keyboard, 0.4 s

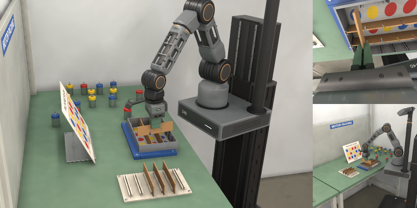R 16 664 1333, 6 100 2, -29 0 96, 2. Base. Camera 770, 1 40 92, 100 -3 0

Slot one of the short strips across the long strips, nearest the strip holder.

> a2 f4 w4 e2 x2
